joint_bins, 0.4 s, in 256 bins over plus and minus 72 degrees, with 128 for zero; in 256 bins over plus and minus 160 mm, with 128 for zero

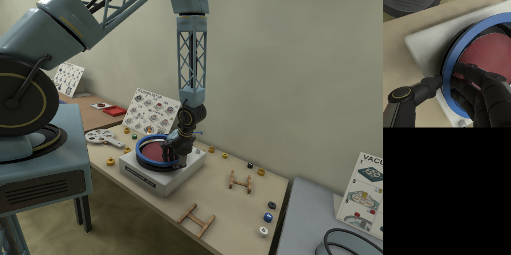R joints -14 43 -5 130 77 22 -157, 517 166 130, -2 31 -95, -4 95 31, 8, tips 0 -19 175, 30 17 178, 0 13 178, -30 17 178. Torso joints 647. Base. Camera 162 -456 630, 52 75 -41, 85 -51 13

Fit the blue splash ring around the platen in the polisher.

127 128 128 128 129 126 128 11 128 115 133 128 138 132 128 137 132 128 141 134 128 128 128 128
